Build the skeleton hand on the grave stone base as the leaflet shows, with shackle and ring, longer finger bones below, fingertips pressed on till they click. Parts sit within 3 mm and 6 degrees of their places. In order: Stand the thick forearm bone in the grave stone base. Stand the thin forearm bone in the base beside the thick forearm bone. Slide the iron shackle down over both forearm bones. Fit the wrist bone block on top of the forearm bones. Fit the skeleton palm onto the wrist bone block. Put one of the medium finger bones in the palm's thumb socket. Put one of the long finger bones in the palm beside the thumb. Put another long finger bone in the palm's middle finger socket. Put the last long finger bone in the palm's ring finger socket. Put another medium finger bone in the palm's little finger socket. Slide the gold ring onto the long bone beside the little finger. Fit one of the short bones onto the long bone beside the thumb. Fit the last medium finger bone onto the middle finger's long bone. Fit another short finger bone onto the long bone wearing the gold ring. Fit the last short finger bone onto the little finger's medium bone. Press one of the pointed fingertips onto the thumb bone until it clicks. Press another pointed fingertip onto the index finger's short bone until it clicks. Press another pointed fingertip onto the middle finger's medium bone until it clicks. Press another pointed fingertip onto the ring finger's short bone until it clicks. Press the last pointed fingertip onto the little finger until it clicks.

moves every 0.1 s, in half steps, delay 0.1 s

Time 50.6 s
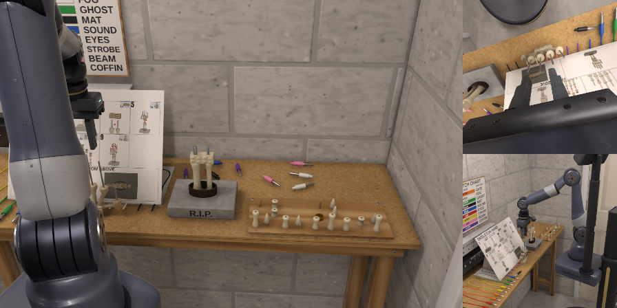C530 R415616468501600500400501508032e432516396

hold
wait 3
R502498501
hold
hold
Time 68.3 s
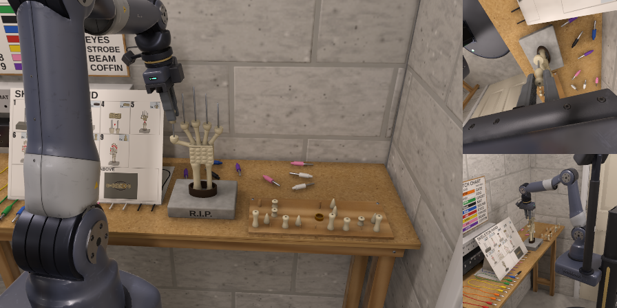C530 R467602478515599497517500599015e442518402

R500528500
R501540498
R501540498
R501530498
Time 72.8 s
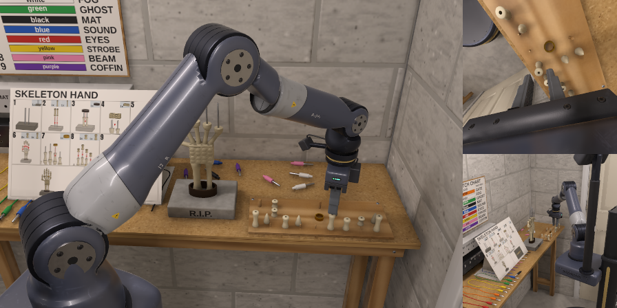C530 R561649449500600501532500595026e498547412

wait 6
R498498499
hold
hold
R498508499
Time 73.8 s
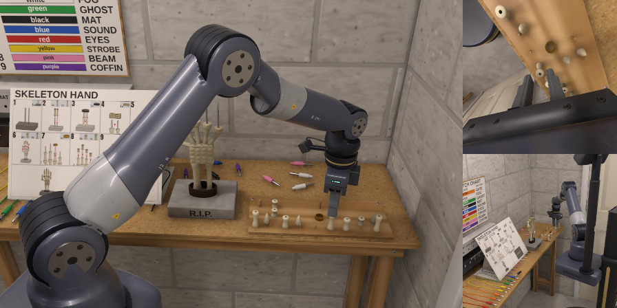C530 R561649448500600500532500595026e498548412

R498520499
R498530499
R498532499
R498526499
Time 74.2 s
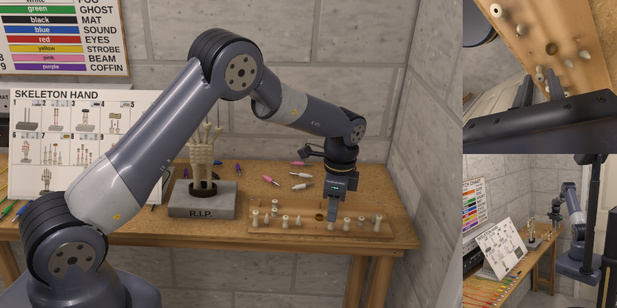C530 R560654448500600500532500595026e499549412

R498516499
R498508499
hold
hold
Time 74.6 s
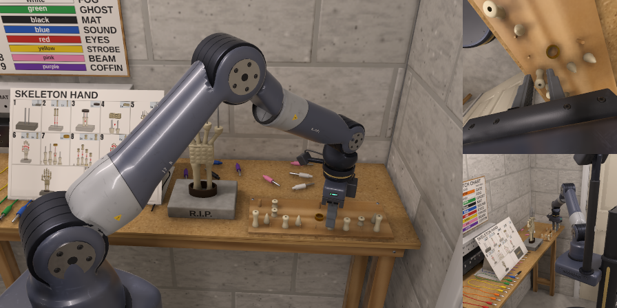C530 R560658449500600500532500595026e500551413

hold
R499498497500502500475
hold
hold
R500498500
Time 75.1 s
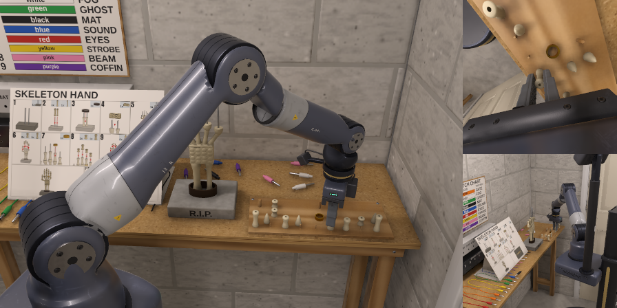C530 R560658448500600500533500594015e500551413

R500490500
R498478499
R494456498
R488432498
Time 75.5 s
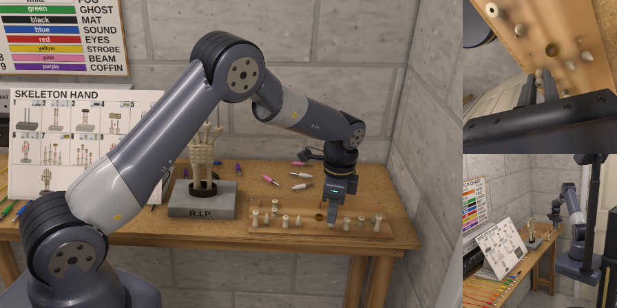C530 R560654449499600500533500594014e500550413

R477412499
R461406503
R448404507500502500500
R438408510
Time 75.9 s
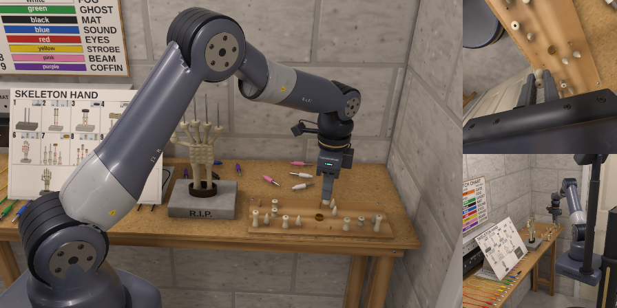C530 R554636449500600501533499594014e492541410

R432414510499502502500
R427420513499504502500
R422422516
R419426519500502500500
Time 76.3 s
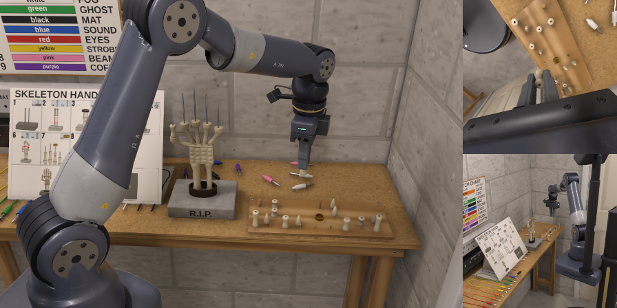C530 R539618452500600500536500593014e478529406

R419430519500502500500
R416432520499504502500
R414434521
R413436523501502503500
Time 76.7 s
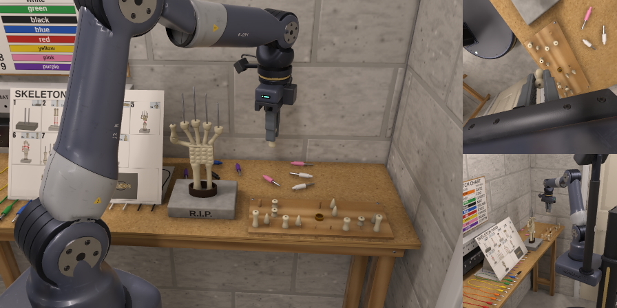C530 R521603456500600500538500593014e464522401

R411438523502504501500
R411442525
R412444527499502502500
R411446531499502502500
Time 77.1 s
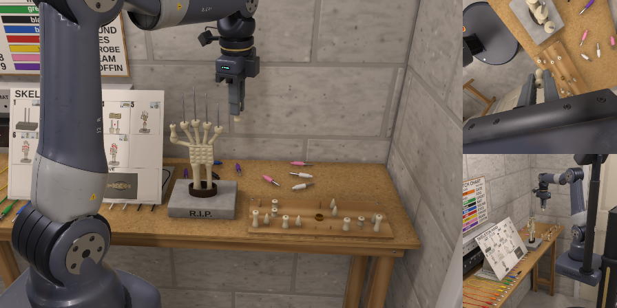C530 R502590462500600501539499592014e453517396

R408450534
R409452537501502503500
R414458540501504503500
R423468545
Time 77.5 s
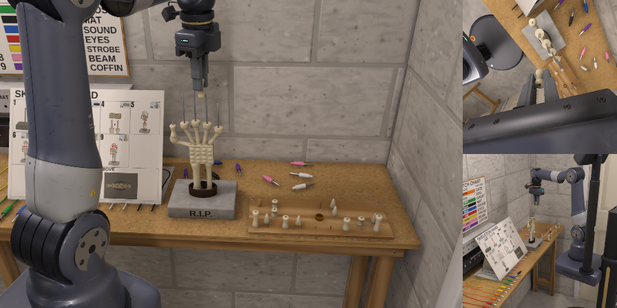C530 R483579469499600501541500591014e446516394

R443484543
R470498535
R490504524
R499504510
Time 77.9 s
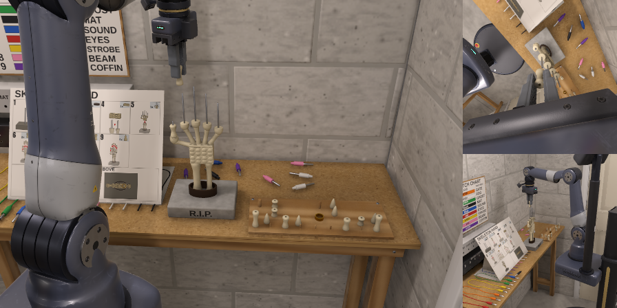C530 R472576478499600500542500591014e445517398

hold
hold
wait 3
R503500497
hold
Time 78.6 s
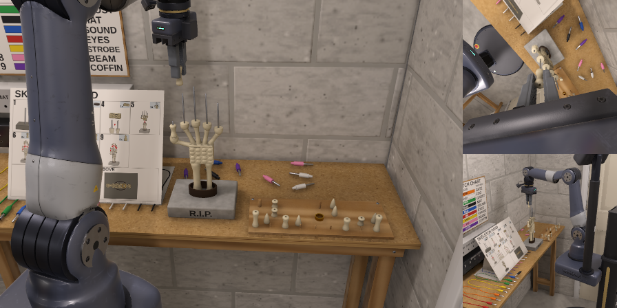C530 R472577479499600501542500591014e445517399

hold
hold
R505508497501500498500
R508516496
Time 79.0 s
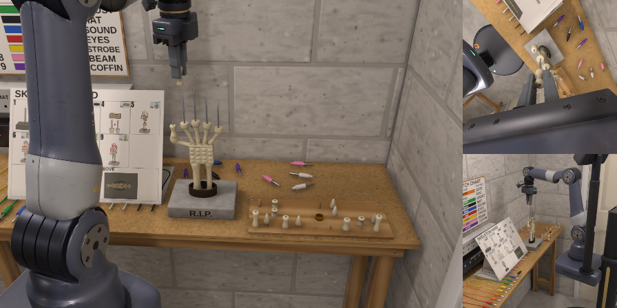C530 R473577478499600501542500591014e445517399

R506518495
R503514497
R501510498
R501510498
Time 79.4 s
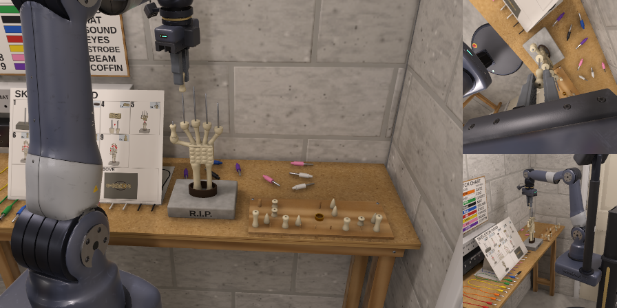C530 R474581478500600501542499591014e445517398

R501510498
R501508498
hold
hold
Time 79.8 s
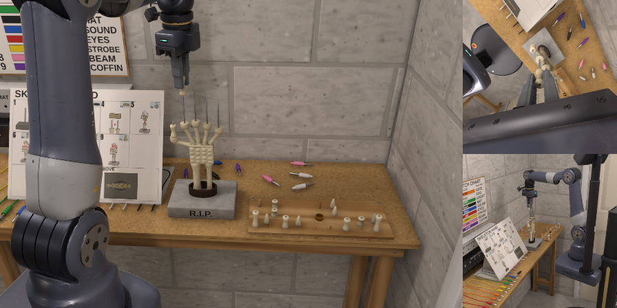C530 R474583478500600501542499591014e445517398

hold
R501510498
R501522498
R500538500
R500548500
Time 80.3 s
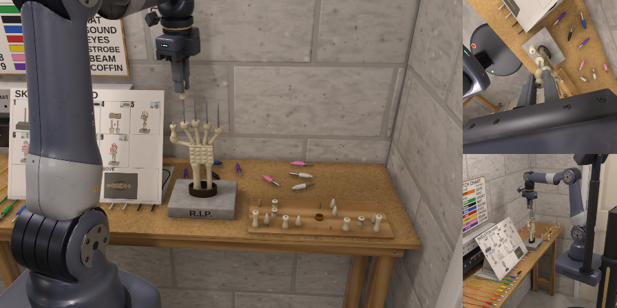C530 R474586478500600501542499591014e445517399

R501554498
R501550498
R501538498
R501526498
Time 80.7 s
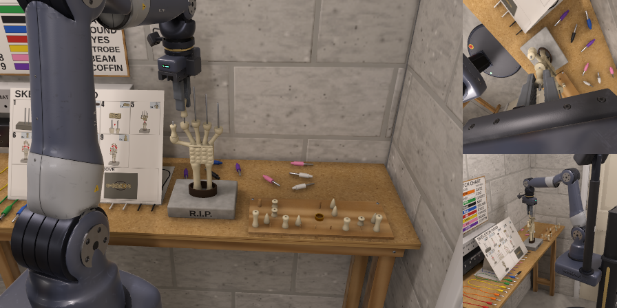C530 R474596478500600501542499591014e446518401

R501518498
R501512498
hold
hold
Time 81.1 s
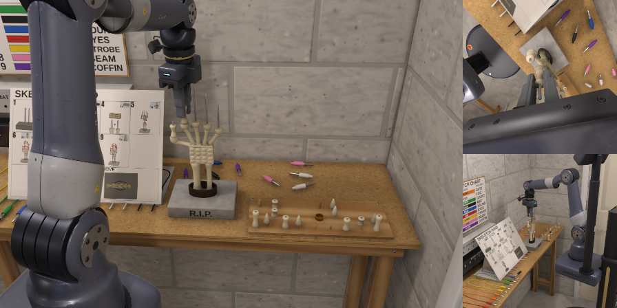C530 R474600478500600501542499591014e446518402

R500504500502500501512
hold
R501502498500500500500
hold
R501490498
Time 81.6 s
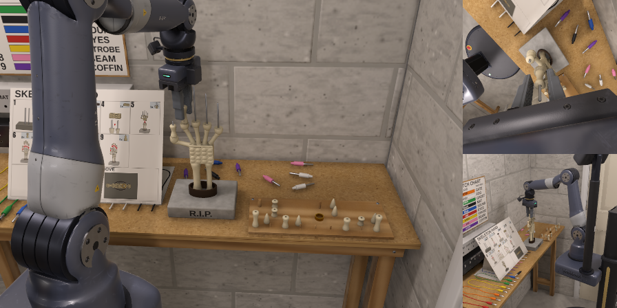C530 R474601478500600501542499591026e446518402

R501478498
R501454498
R501428498
R506410495
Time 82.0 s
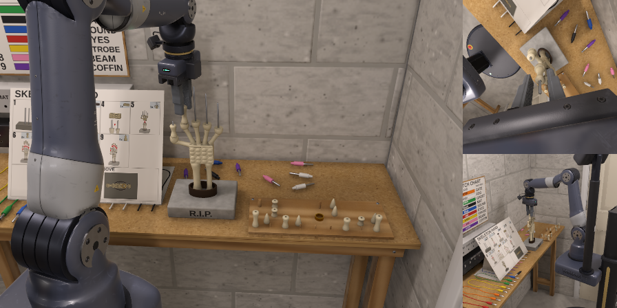C530 R474596478500600501542499591026e446517400

R516404490
R531422480500498500500
R550458467
R566500456500498500500
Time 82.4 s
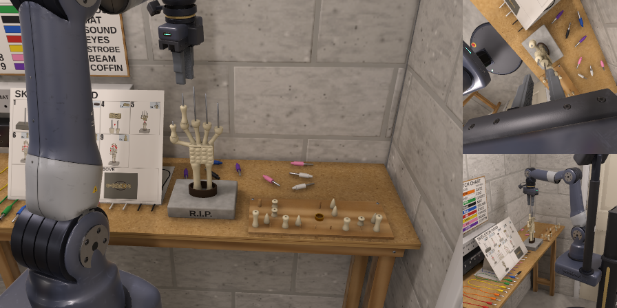C530 R477577476500600502541499591026e445516397

R576536450497498501500
R576560452498496499500
R570576457
R561584460500496500500
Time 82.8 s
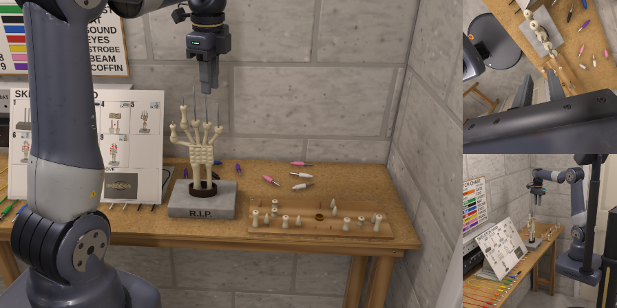C530 R492583466499600501539499592026e448516394

R556590463500496500500
R551594465499496497500
R545596470499496497500
R539598475
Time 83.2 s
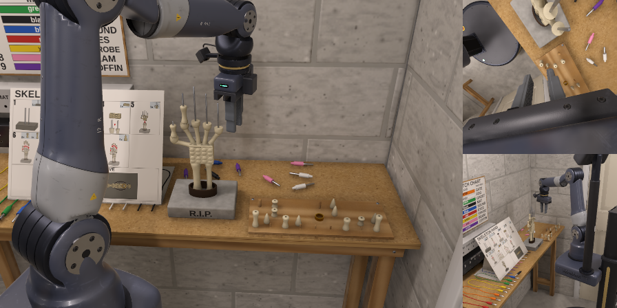C530 R504603458499600501537500593026e454518396

R535602475500496500500
R530604478
R526606483501496498500
R518602489
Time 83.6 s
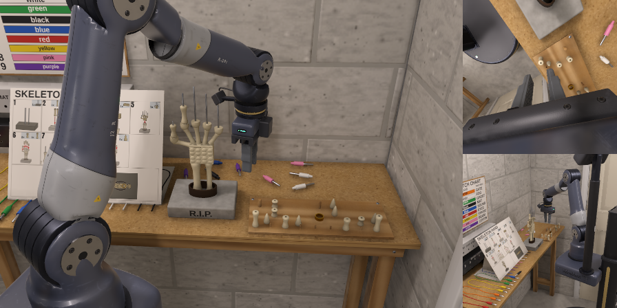C530 R512625453499600500535500594026e463522402

R511596491
R506578494500498500500
R503552497
R501530498
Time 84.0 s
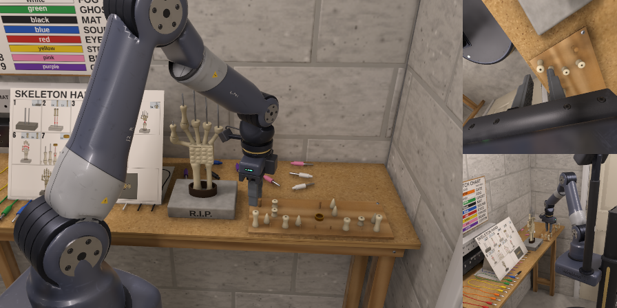C530 R515645452499600500533500594026e472528410

hold
hold
hold
hold
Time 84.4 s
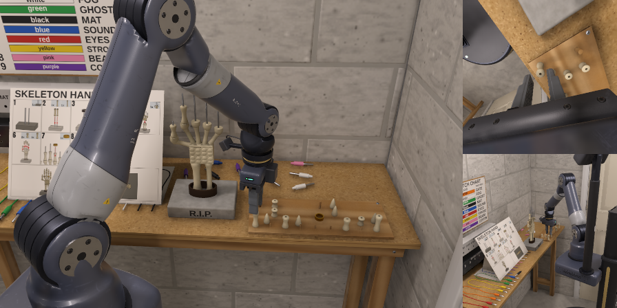C530 R516649452500600500533500595026e474530411

hold
R498498499
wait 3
R500510500
R497522501
R497530501
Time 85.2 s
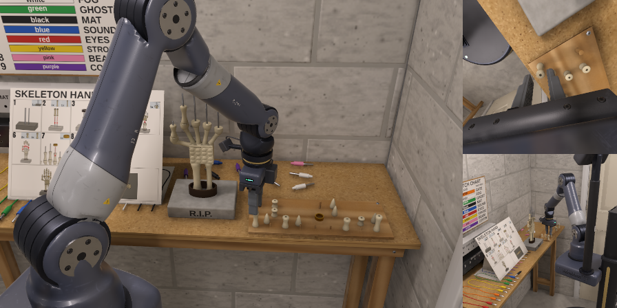C530 R515651452499600500533500594026e474530412

R500532500
R501528498
R501518498
hold
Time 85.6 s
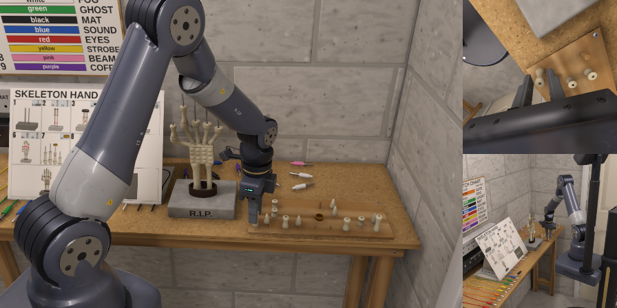C530 R515657452499600500533500594026e477533415

hold
hold
R498500499500500500474
hold
hold
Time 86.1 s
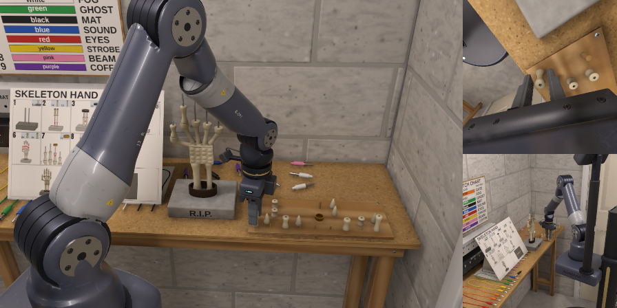C530 R515658452499600500533500594025e477533415

hold
hold
hold
R501492498
R501480498
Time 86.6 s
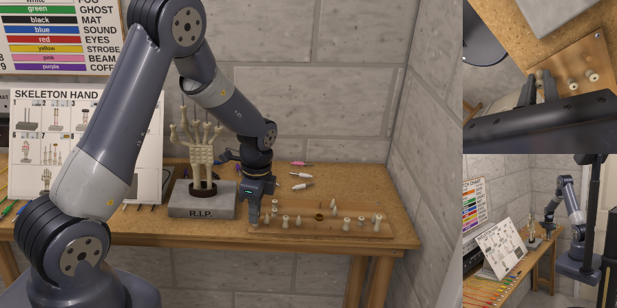C530 R515658452499600500533500594014e477533415

R500458500
R498436499
R498416499
R498402499
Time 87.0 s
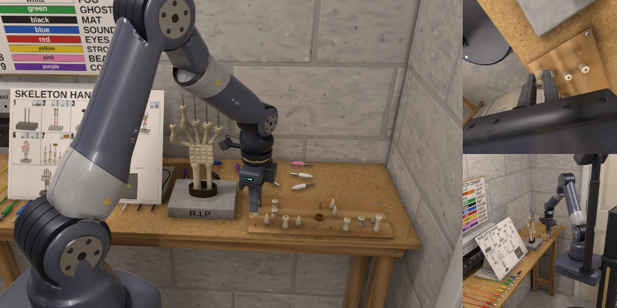C530 R515647452500600500533500594014e474530412

R492396504500502500500
R487396508
R479398514500504500500
R473400519
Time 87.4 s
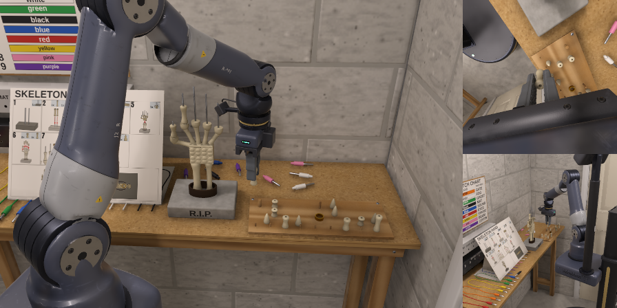C530 R513625453500600501534499594014e464522403

R466404523499504502500
R462406528499504502500
R457408531500504500500
R454412532500504500500
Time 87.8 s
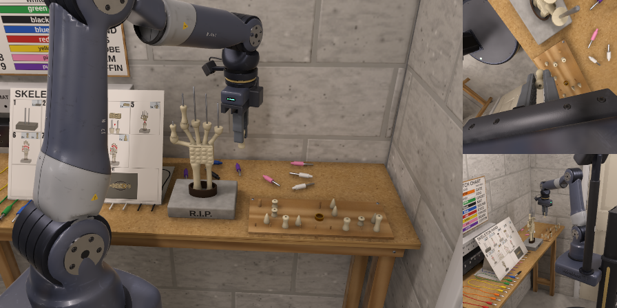C530 R505604459500600501537500593014e456518398

R451414535499504502500
R448418538501504503500
R443422541502504501500
R441426542500504500500
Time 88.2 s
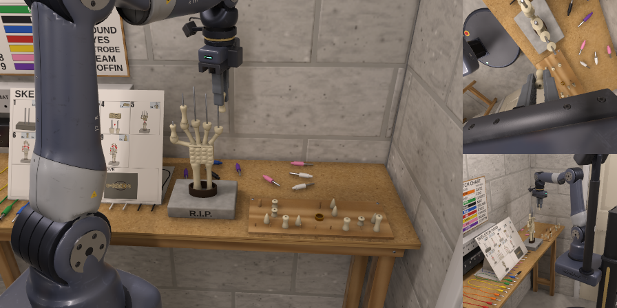C530 R494586467500600501540499592014e450517396

R441434542500504500500
R446448540
R457468531
R471492520
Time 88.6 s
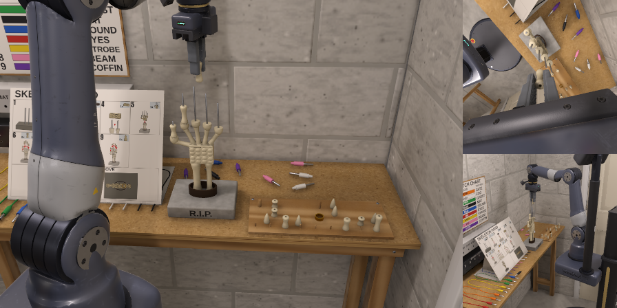C530 R482572476500600501541499591014e447517398

R484502510
R495502503
hold
R501500498
hold
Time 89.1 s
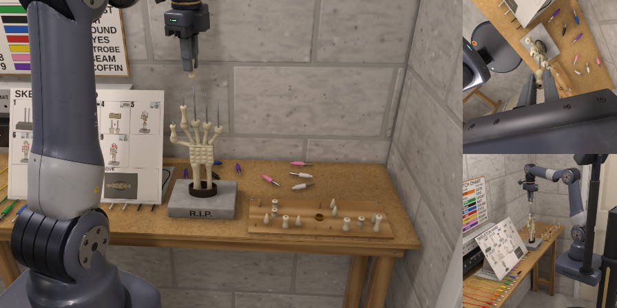C530 R479573478500600501541499591014e447517400

hold
hold
hold
R503500499
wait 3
R502508494499502502500
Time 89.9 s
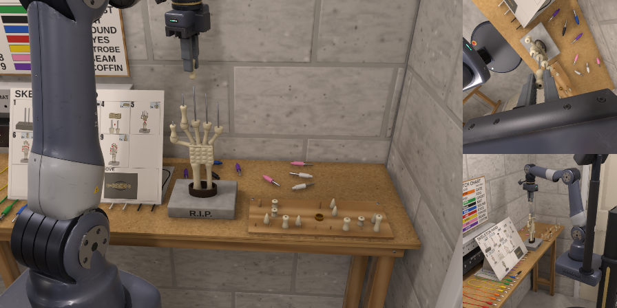C530 R479573478500600501541499591014e447517400

R504516493501502503500
R504516495
R501510496
R501510498
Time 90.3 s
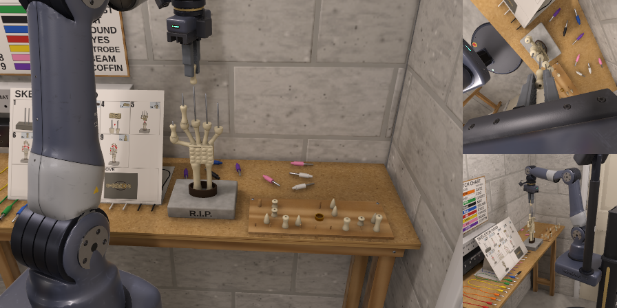C530 R480576477499600501542499591014e447517399

R503510499
R501510498
R501508498
hold
